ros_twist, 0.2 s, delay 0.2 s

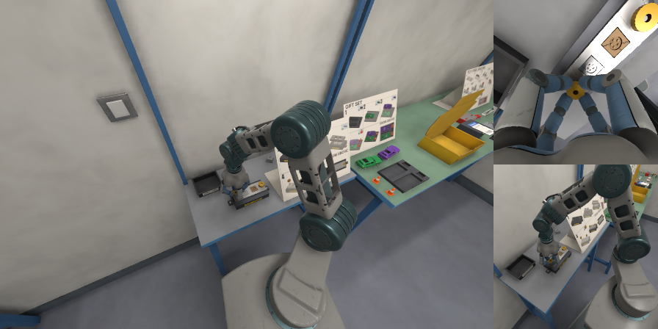R 477 85 74, 0 0 -100, -99 -13 0, 21, tips 0 -20 156, 20 0 157, 0 20 157, -20 0 156. Base. Camera 17 145 761, 66 -15 -74, -23 -97 0

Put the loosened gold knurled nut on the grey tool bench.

twist: {linear: {x: -0.005, y: 0.011, z: 0.048}, angular: {x: 0.00, y: 0.00, z: -0.17}}
gripper: {position: 0.006}
thumb: {thumb_x: 0.000, thumb_y: 0.000, thumb_z: 0.000}
index: {index_x: 0.000, index_y: 0.000, index_z: 0.000}
middle: {middle_x: 0.000, middle_y: 0.000, middle_z: 0.000}
ring: {ring_x: 0.000, ring_y: 0.000, ring_z: 0.000}
cmd_vel: {linear: {x: 0.000, y: 0.000}, angular: {z: 0.00}}
